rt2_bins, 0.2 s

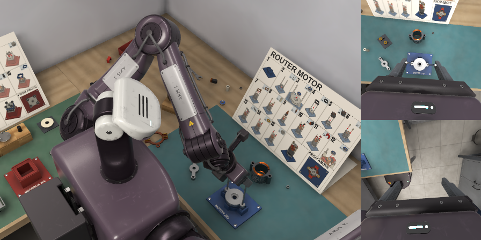R 368 -492 338, 0 0 -100, 0 -100 0, 110. L 402 -30 178, 50 2 -87, 5 -100 0, 75. Base. Camera -169 -537 1269, 38 53 -75, 81 -59 0

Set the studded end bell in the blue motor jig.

0 128 128 128 128 128 128 0 129 129 127 128 128 130 104 128 128 128
